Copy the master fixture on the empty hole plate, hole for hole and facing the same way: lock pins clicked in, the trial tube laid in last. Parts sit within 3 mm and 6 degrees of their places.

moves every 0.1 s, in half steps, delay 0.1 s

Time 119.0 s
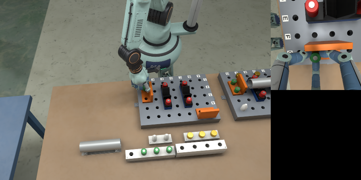C554 R507722414527596502453515413018t500481644i515508644m486508643e510584445

R501522498
R502518501
R502512501i476487484
hold
hold
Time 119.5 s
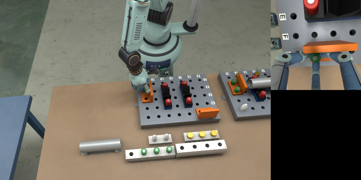C554 R507724414527596502453515413018t500481644i515508644m486508643e510585443

R500504500
R500498500
R500498500
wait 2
Rt500510495i487493493m512493493
Rt500501500i499500500m501500500
R498500499t500498500i502501500m498501500
R497500501t500496500i503502500m497502500
R497500501
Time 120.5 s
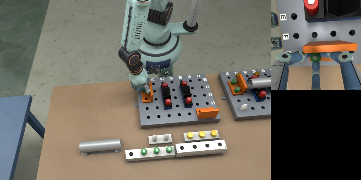C554 R507723414527596502454515413023t500479645i517509645m484509644e510584444

R497500498m498501500
Rt500501500
R497498501t500499501i503502501m497502501
R497480501
R497458498
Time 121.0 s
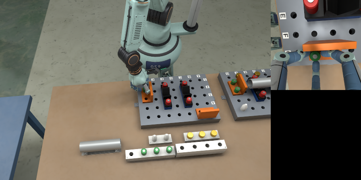C554 R506723414527596502454515413029t500476645i520511645m481511645e510583445

R497436489501498498500t500498501i502501501m497501501
R497424477t500497501i502501501m497501501
R496428450501498498500i503502501m497501501
R496444425499496497500t500498500m498501501
R496466406m498501501
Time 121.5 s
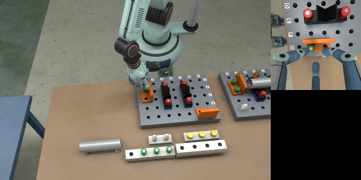C554 R506705406527596503455515412037t500473646i523513646m477513646e515579453

R493484398499498497500t500499500
R494498396500498496500
R494508396498498495500
R496516397497498496500
R495520399497498498500
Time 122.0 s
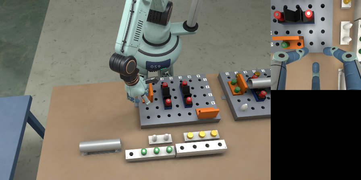C554 R505703378530595504458517411039t500472646i524514646m476514647e511589436

R494524400497498498500
R494530400497498496500
R494534400
R496538401497498498500
R496544406497498498500
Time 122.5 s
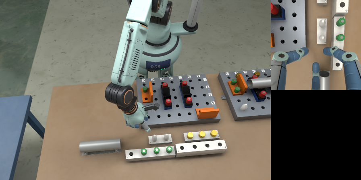C554 R504710350532595504460518410039t500472646i524514646m476514647e507609417

R493550414497498498500
R495552440
R498552467497500498500
R501546487
R500538496
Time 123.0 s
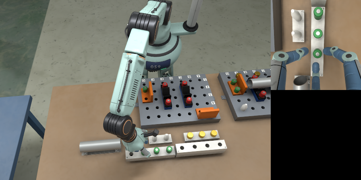C554 R504723334534594504462518409039t500472646i524514646m476514647e504627406

R500522500
R500508500
hold
hold
R500504500t500505500i496497500m505498500
Rt500503499i498499499m502499499
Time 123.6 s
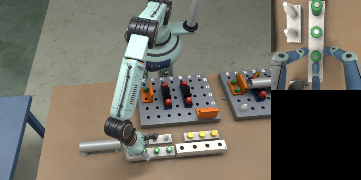C554 R504727334534594503462517409039t500472646i524514646m476513646e504629406

R500504500t500509497i488493495m512493495
Rt500517492i478487488m522488488
Rt500522489i473484483m527484483
Ri477487486m523487486
Rm522488486
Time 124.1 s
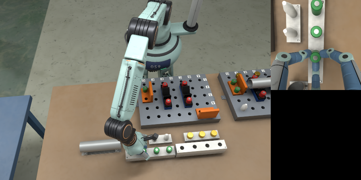C554 R504728334534594503462517409019t500481644i515509643m485508643e504629406

Ri479487487
Ri479487486
hold
R500498500
R500492500
R500476500
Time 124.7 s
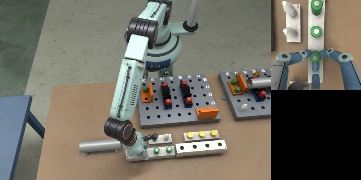C554 R504727334534594503462517409019t500481644i515509643m485508643e504629406

R500460500
R501442503
R502430505502498501500
R503422520
R504420539501498503500
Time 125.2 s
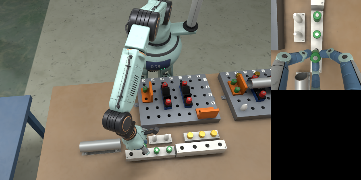C554 R504711336533594504462517409019t500481644i515509643m485508643e505619411

R505430560501498503500
R506444579501496503500
R507464589501496503500
R508480596501496503500
R508492601501496503500
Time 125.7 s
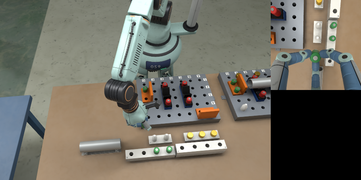C554 R505698357530595504464515408019t500481644i515509643m485508643e510596427

R509500599501498503500
R510508600503498504500
R509516599503496504500t500518491i479486486m523488485
R507522598503496504500
R506528595501496503500
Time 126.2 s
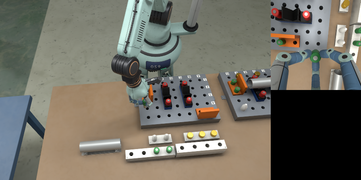C554 R506701385527596504466514407019t500481644i515509643m486508643e514584443

R508538587501496503500
R508544576503498504500
R505544549
R502538524
R500524509
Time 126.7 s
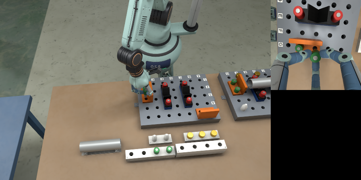C554 R508712402525597505467513406019t500481644i515509643m486508643e514582446

R499506502500498500500
hold
hold
R504506497502500501500
R507512495
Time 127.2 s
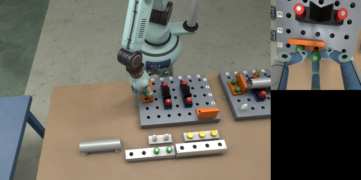C554 R508714402525597505468513406019t500481644i515509643m486508643e514583445

R505514496503500499500
R500514500
R499516502
R500518500
R500518500
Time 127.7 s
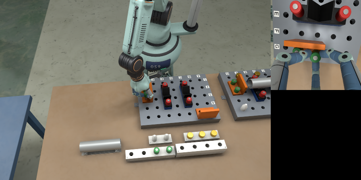C554 R508718401525596507468515406019t500481644i515509643m486508643e512585441

R500518500
R500520500
R500520500
R502520501
R502524501
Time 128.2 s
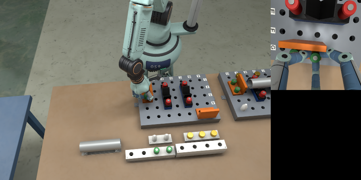C554 R508722401525597506468515406019t500481644i515508643m486508643e511587438

R500522500
R502518501
R502512501
R502512501
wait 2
R503504499
R503498499
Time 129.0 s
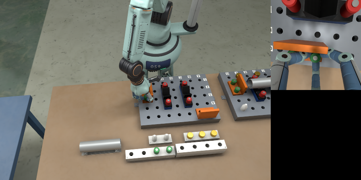C554 R508724401525597506468515406019t500481644i515508643m486508643e511588437

R502498501
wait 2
R500498500t500509496i488493494m512493494
R498498499t500499500i499500500m501500500
Rt500498500i502501500m498501500
Rt500497500i503502500m497502500
R497500501
hold
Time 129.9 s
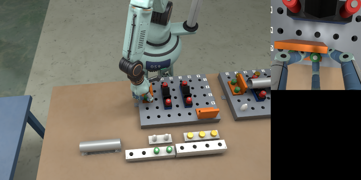C554 R508723401525597506468515406025t500477645i518510644m483509644e511588437

R497500501t500501500
R497498498t500501500m499501500
R496480500t500499500i501501500m498501500
R497458496499500502500t500499500
R503444474493502508500t500498501i502501501m498501501
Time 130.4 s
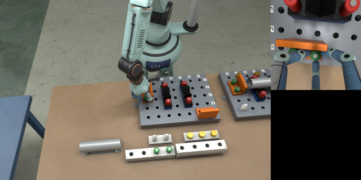C554 R507720401525597506468515406028t500477645i519511644m481511644e512586441

R509442448489504512500t500497501i503502501m497502501
R514456423487504515500t500497501i504502502m496502502
R516476406487504515500t500497501
R518490395484504516500i502501501m497502501
R519498393484506516500
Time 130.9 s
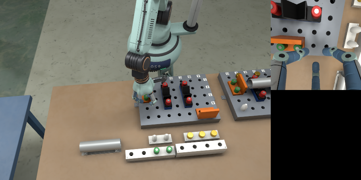C554 R510709382513599495464500407037t500473646i523513646m477513646e518584442

R519502396484506516500
R518508398482504515500
R518516398482504515500
R518522398481504517500
R517530400481504517500
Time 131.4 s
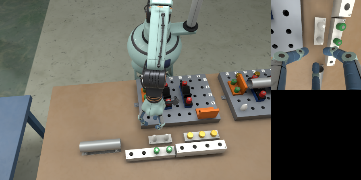C554 R515711353497598480461481410039t500473646i523513646m476514646e523593429

R517538409482504515500
R510548437487504511500
R505554466491502509500
R501550489
R501542498
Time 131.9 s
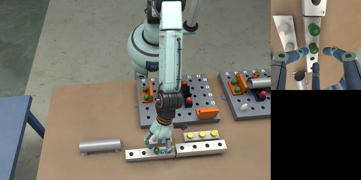C554 R519723336486594469461466414039t500472646i523513646m476514646e527605417

R499524502
hold
hold
hold
hold
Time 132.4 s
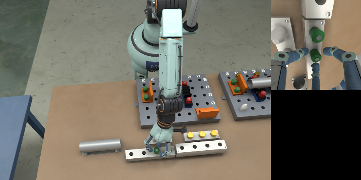C554 R518727336486594469461466414039t500473646i523513646m476514646e527606416

Rt500498500
R498502499t500498501
R496506500
Rt500500501
R497502501t500501500
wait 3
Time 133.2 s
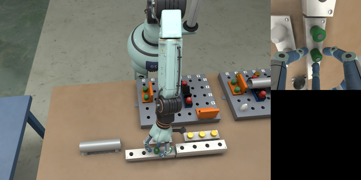C554 R518728336486594469461466414039t500472647i523513646m476514646e526607416

R501500498t500511499i492495500m509495500
R501500498500502500500t500507498i494496498m507496498
Rt500515494i483491492m517490492
Rt500522489i477487485m523487485
Rt500524487i476487484m523487484
Rm521488486
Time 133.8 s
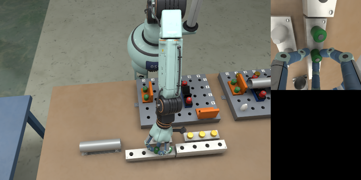C554 R518728336486594470461466414024t500476646i517508644m485509644e527607416

hold
Rt500523488
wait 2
R499496493
R499492493
R501474494i476489485m520488487
R501452494i475489485
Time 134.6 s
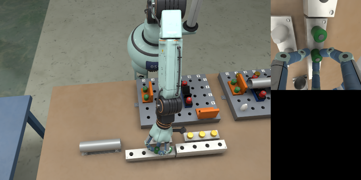C554 R518728336486595471461467414023t500477646i518508644m485508643e527606416

R500432500497500501500t500515493i476489485m522489486
R502422501498496499500t500514493
R507410504500494500500m522489485
R515400511503492499500
R528402520504490500500
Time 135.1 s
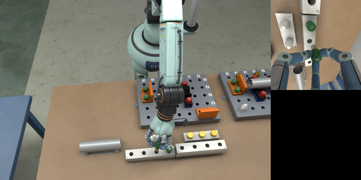C554 R519707336487594469464466413019t500483643i517507644m485508643e527595427

R540408527504488500500
R554420535503488499500
R563430542503490499500
R569442548503490499500
R575456554503490499500
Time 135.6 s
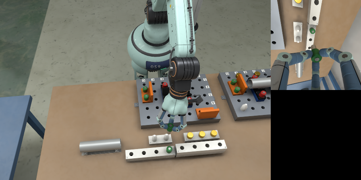C554 R533684346490595470473469409019t500483643i517507644m485508643e531583443

R583468556503490499500
R587480558504490497500
R586494560505488498500
R584506559504488500500
R587518558503488499500i475490484
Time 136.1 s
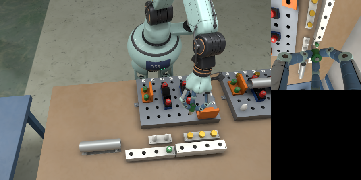C554 R555679363493596472483471406019t500483643i517507644m485508643e535578454

R585528557504488497500
R580542554504490497500
R573554550502490497500
R564566545502488497500
R558576539504488497500
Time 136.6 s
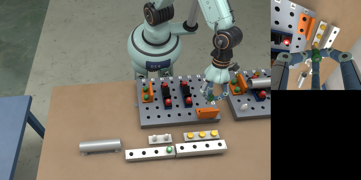C554 R576690378497596473493473404019t500483643i517507644m485508643e541579454

R543586529503490499500
R528590520501490498500t500514493m523490485
R515576511501492498500
R506552506501494498500
R501526503
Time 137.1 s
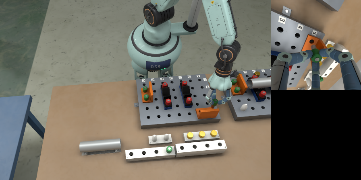C554 R585711384500597474501474403018t500483643i517507644m485508643e550586445

hold
hold
R500500500
R500500500503500499500
R497506494507500499500
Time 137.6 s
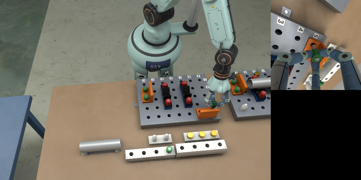C554 R585714385501597475502475403018t500483643i517507644m485508643e550586444

R494510490512500500500
R498514492
R501516498503500499500
R502516501
R500516500
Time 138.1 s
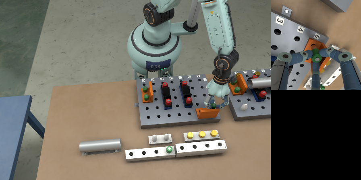C554 R585717383501598481501481402018t500483643i517507644m485508643e551589440

R500518500i474491484m523490485
R500518500
R500520500
R498520499
R500522500
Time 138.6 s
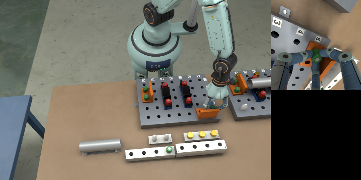C554 R585721383501598480501480402018t500484643i517508644m485509643e552591438

R500526500
R498526499
R498520499
Rt500512494
Rt500514493i477488486m520488487
